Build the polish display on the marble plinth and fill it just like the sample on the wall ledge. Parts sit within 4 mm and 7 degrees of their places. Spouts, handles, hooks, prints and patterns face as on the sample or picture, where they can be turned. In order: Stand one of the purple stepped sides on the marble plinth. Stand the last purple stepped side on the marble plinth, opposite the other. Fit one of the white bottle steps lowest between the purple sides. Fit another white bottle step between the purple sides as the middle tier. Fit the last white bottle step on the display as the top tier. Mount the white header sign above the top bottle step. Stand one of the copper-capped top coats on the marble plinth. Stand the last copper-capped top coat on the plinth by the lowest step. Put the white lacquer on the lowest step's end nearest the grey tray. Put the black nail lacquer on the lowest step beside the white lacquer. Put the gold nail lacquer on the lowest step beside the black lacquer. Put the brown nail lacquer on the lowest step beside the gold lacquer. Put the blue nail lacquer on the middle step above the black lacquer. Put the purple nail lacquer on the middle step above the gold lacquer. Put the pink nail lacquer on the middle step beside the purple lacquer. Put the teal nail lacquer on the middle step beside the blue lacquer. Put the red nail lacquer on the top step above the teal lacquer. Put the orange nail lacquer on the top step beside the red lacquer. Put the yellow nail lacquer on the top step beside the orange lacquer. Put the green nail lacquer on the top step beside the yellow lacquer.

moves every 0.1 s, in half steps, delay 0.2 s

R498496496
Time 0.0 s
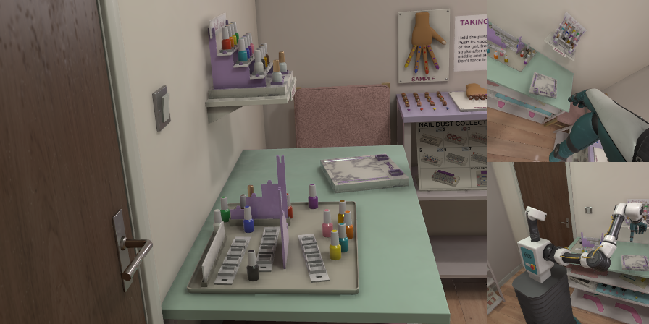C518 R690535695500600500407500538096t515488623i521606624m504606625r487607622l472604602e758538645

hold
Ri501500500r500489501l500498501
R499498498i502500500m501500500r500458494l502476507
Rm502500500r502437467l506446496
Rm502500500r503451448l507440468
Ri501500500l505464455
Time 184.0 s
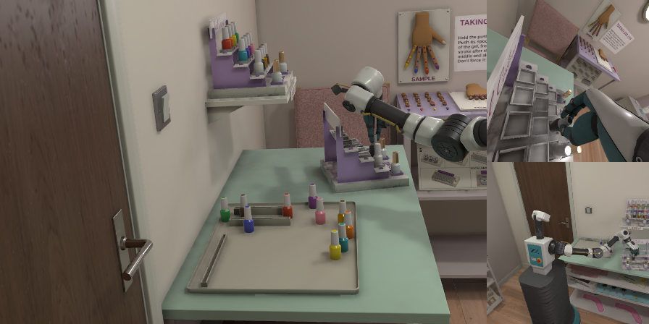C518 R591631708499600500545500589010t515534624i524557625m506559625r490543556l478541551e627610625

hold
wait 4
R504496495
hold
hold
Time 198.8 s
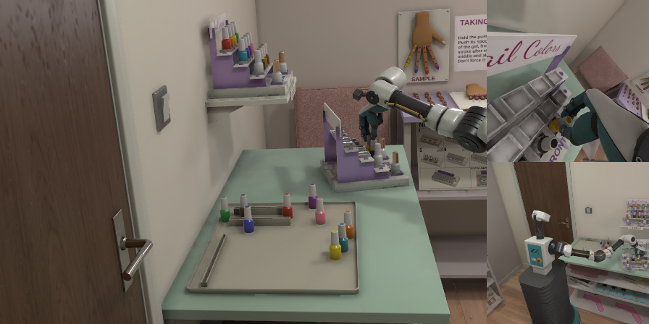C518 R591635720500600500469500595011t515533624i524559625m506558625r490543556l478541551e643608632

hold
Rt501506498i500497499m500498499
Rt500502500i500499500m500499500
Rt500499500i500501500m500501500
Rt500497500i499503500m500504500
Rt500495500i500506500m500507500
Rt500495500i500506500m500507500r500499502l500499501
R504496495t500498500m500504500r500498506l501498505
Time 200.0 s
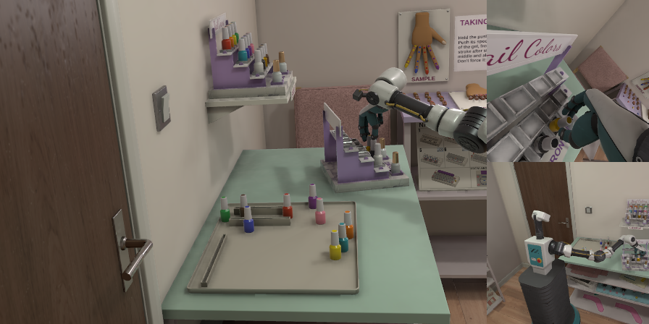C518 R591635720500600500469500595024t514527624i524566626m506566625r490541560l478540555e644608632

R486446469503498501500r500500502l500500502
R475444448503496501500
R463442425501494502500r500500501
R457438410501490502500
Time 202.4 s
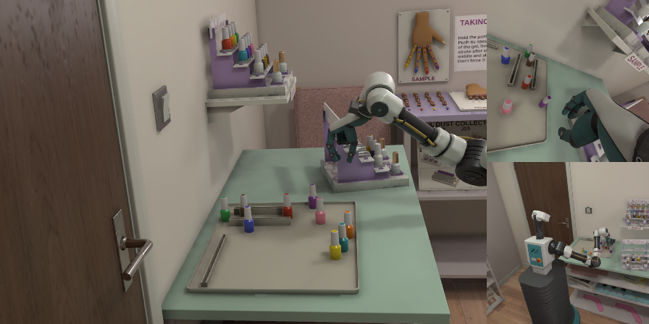C518 R559626653499600500423499564023t515528625i524566626m506566625r490540566l478539560e641626621

hold
R500496500
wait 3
B500499501
B499494504
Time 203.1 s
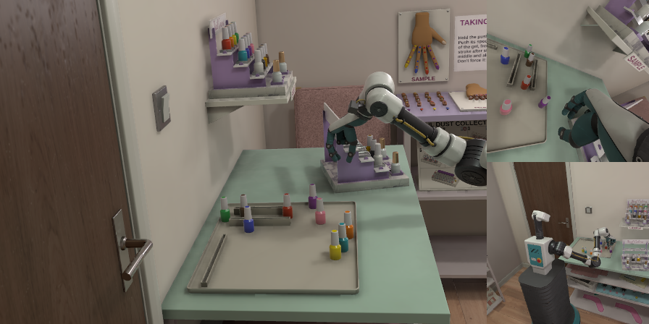C518 R559626653499600500423499564023t515528625i524566626m506566625r490540566l478539560e640626621

B499485511
B498474518
B497464524
B497458528
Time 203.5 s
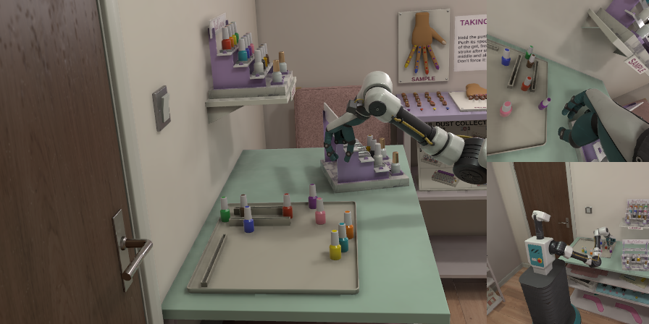C518 R556626654499600501421499562023t515528625i524566626m506566625r490540566l478539560e639626626

B497454531
B497454532
B497456531
B497461528
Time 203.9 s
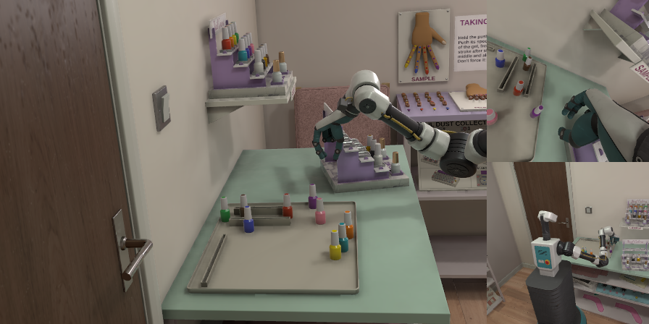C518 R548626664499600500416499555023t515528625i524566626m506566625r490540566l478539560e633626641

B497468522
B498478516
B499488508
hold
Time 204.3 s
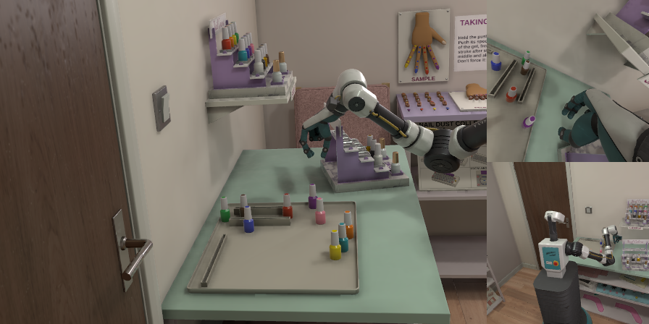C518 R542626669499600500413499549023t515528625i524566626m506566625r490540566l478539560e627627652

hold
hold
hold
hold
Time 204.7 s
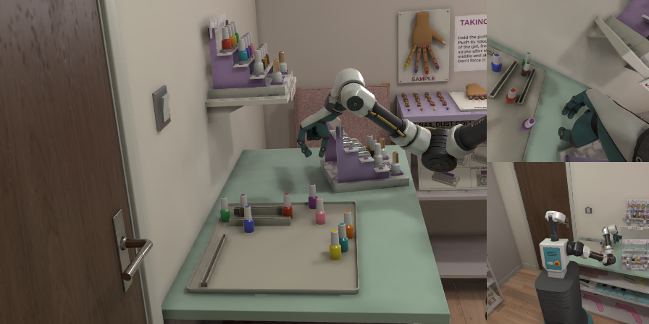C518 R541626668499600500413499548023t515528625i524566626m506566625r490540566l478539560e627627652

hold
hold
hold
R483508493502496499500
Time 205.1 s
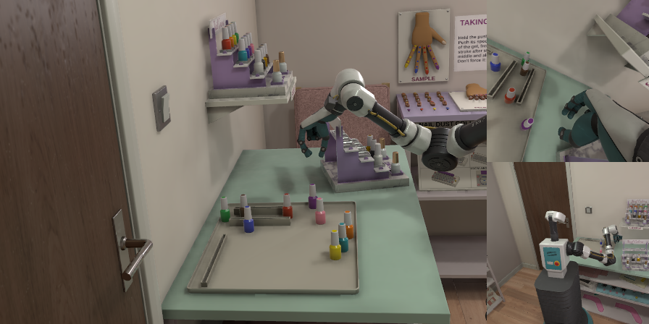C518 R541626669499600500413499549023t515528625i524566626m506566625r490540566l478539560e627626653

R460522489505490497500
R432534479509484495500
R415534472512482496500
R403524463514478497500
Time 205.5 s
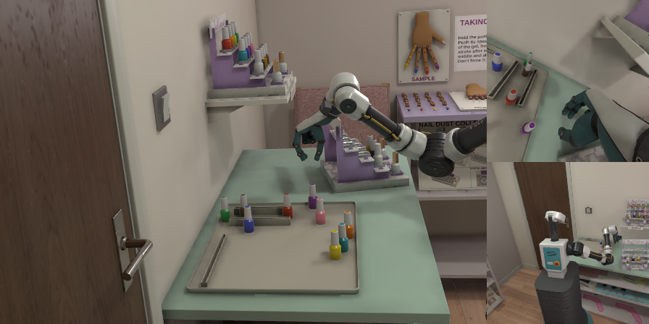C518 R534630667501600503410500543023t515528625i524566626m506566625r490540566l478539560e619630644

R401512457516476496500
R399500449518474495500
R400496447520472496500
R402496443521470498500
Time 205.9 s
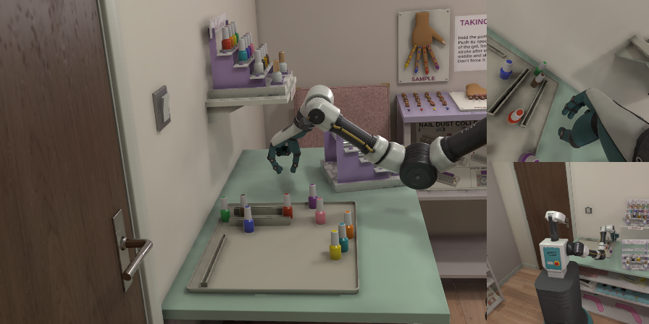C518 R512634659504599514404500526023t515528625i524566626m506566625r490540566l478539560e601626626

R408498447521468498500
R416502447520468499500
R427508455520470499500
R448518466516476501500
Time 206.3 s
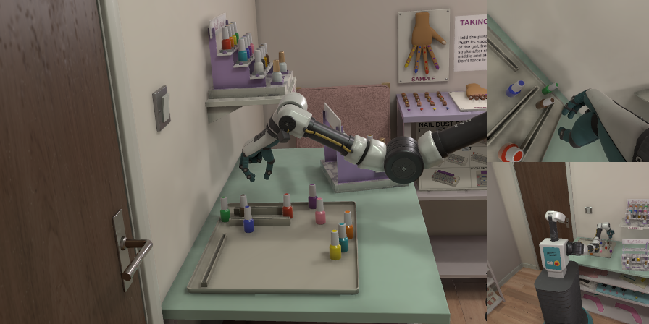C518 R496635650502597526400500508023t515528625i524566626m506566625r490540566l478539560e589615612

R469522480512482501500
R489518492
R498510496
hold
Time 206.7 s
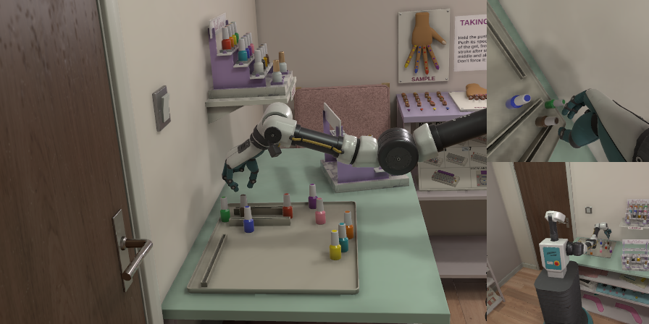C518 R488639645499594534400501495023t515528625i524566626m506566625r490540566l478539560e586610608

R504500498
hold
hold
hold
hold
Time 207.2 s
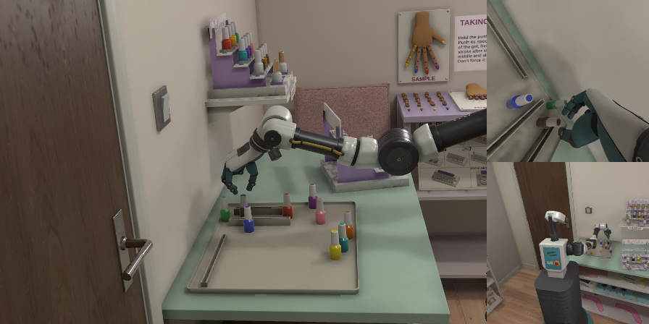C518 R488640645498594534400500495023t515528625i524566626m506566625r490540566l478539560e586610608

hold
R504496500
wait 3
R504514495t500505500i500494500m500495500
R506532494501498502500
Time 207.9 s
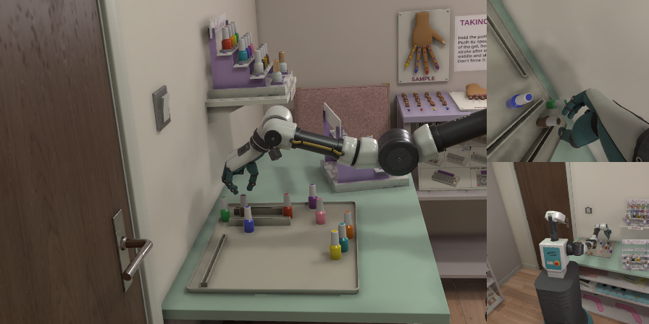C518 R488640646498594534400500495023t515528625i524566626m506566625r490540566l478539560e586610608

R507542496t500505500i500494500m500495500
R504532498t500505500i500494500m500495500
R502516499t500500499i500499500m500495500
Rt500503499i499497499m500499499
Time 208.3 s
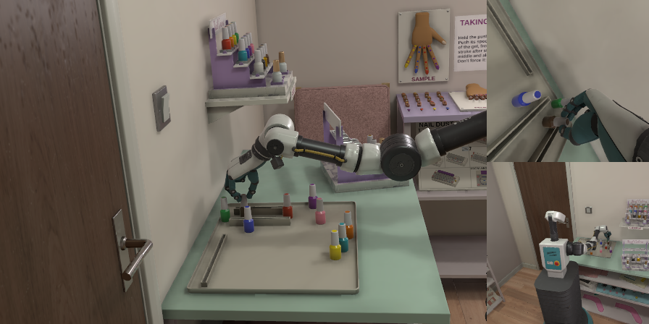C518 R488647645497594534400499494012t515532625i524559626m506560626r490540566l478539560e588614608

R504500498t501509497i499496498m500498498r500500498l500500498
Rt501515496i499494498m500496498r500500497l501500497
Ri499494498m500495498r500500497
Rt502513496r500500497l501501497
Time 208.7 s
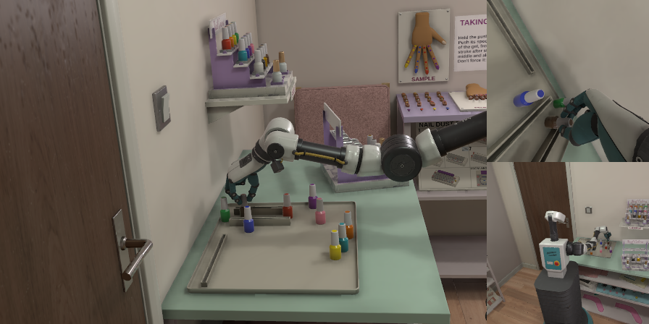C518 R488648645497594534400499494011t515533624i524558626m506560625r490540564l479539558e588614608

Ri499493497m499494497r500500497
R504488498r500500497l500500498
R503470496r500500497l500500498
R504452495500502500500
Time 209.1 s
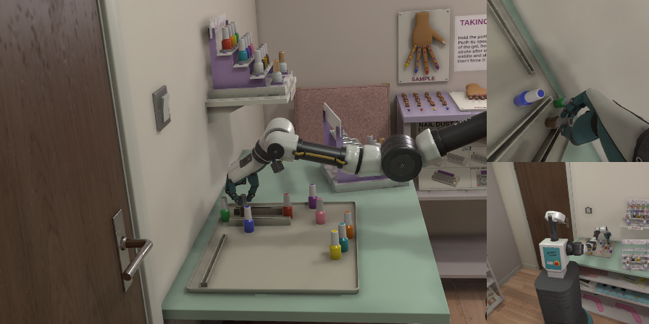C518 R489648645498594534400500494010t515534624i524558625m506560625r490540561l479540555e588614608

R511442499501504502500i498494498r500501497l500501498
R531448508502510504500
R561460526504520503500
R585472541505528504500r499501499l500501499
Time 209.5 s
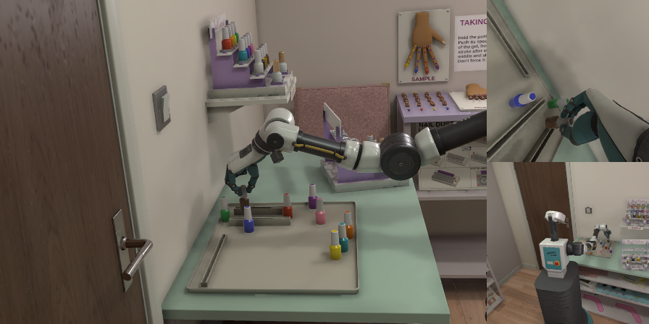C518 R491639646498594535400499497010t515534624i524558625m506560625r490541557l479541552e588615608

R599476550503532505500
R607480552502536508500
R609478556504540507500i499493498r500501499
R604474556504540507500
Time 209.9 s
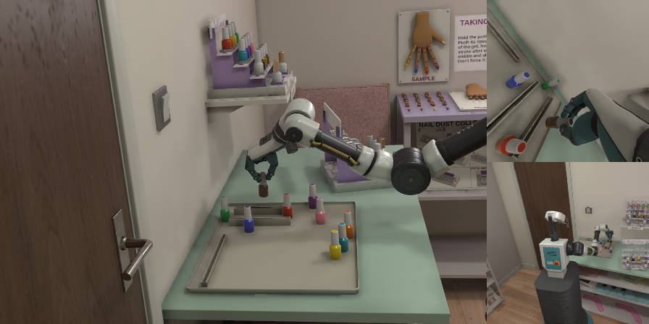C518 R508634655501593536402494518010t515534624i524558625m506560625r490542557l478542552e598628615

R599468559502540508500
R593462560499542507500
R585454562499542507500
R573444561499542507500
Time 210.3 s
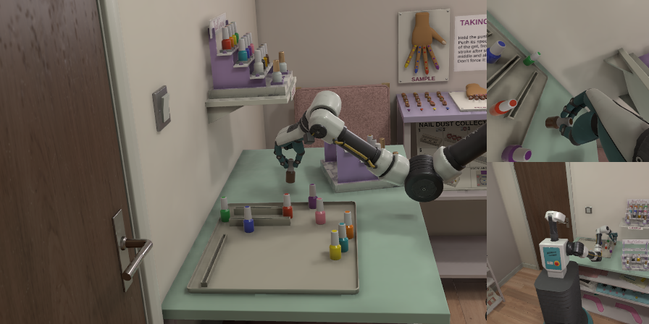C518 R528629667506593537411488543010t515534624i524558625m506560625r490542556l478542551e608635625

R567436562501542506500
R557430561498542505500
R550424560498542505500
R542418562497540506500
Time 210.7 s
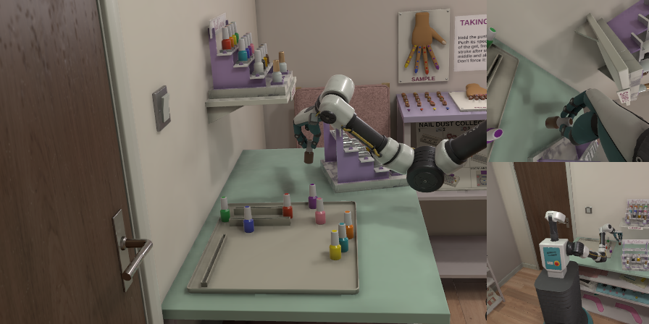C518 R541618679511594534427485567010t515534624i524558625m506560625r490542556l478542551e611630635

R539412565497542506500
R535412567497542506500
R535412567497540506500
R537416571497540506500
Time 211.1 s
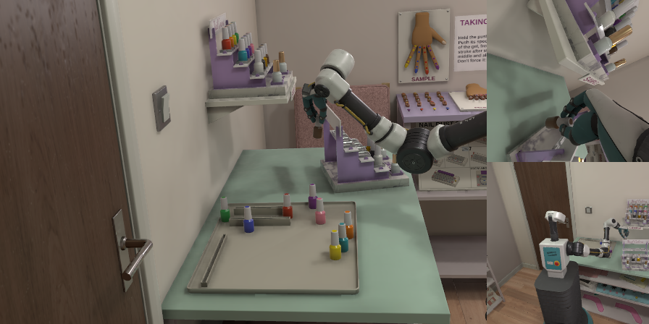C518 R549603692516595527449484585010t515534624i524558625m506560625r490542556l478542551e605618640

R542422575496540505500
R549440580496540502500
R556460581496538502500
R563486577496536500500
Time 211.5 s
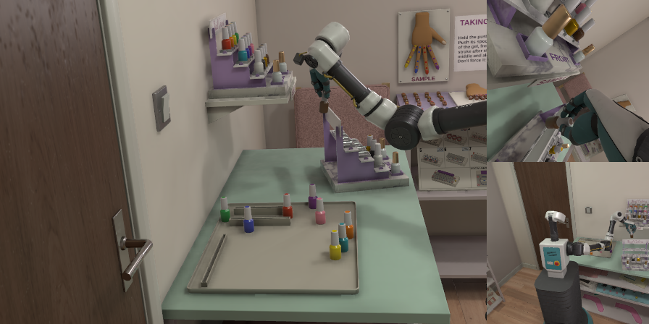C518 R557588707519596519475487596010t515534624i524558625m506560625r490542556l478542551e600601644

R570510574493536499500
R573532566492538497500
R572548555491540496500
R567558541492540493500
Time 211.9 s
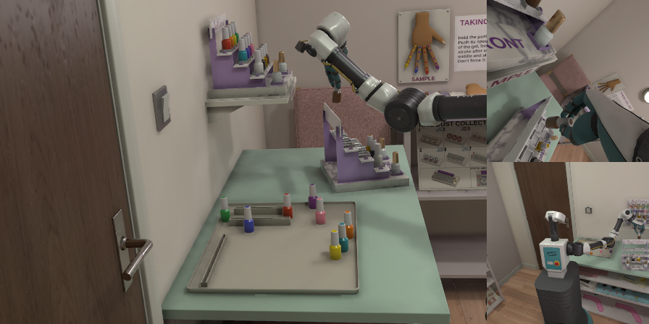C518 R570590721523597508499492600010t515534624i524558625m506560625r490542556l478542551e604595651

R563566534492540493500
R558578528493538495500
R553590524493538495500
R546600519494532494500
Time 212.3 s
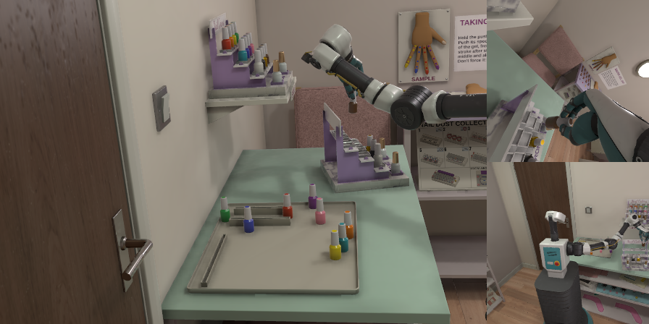C518 R582603729527596496526497597010t515534624i524558625m506560625r490542556l478542551e610596656

R536602513495524496500
R523590506498514496500
R514570501499508498500
R508546498
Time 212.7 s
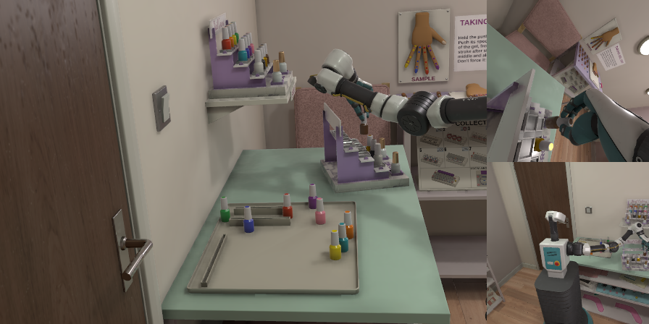C518 R589624732529595487543499590010t515534624i524558625m506560625r490542556l478542551e615602657

R504524495
R503508496
hold
hold
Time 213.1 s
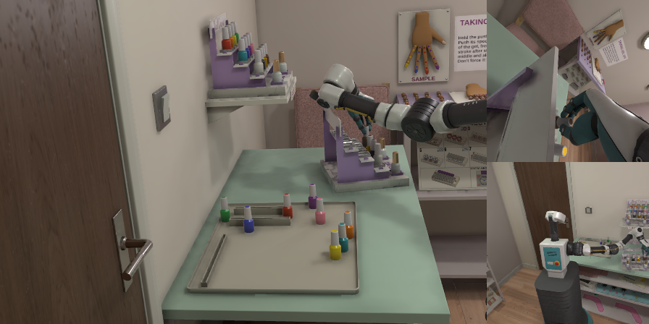C518 R589631733529595487544499590010t515534624i524558625m506560625r490542556l478542551e616605657

hold
R504496495
Ri498492497r500501500l500500499
hold
hold
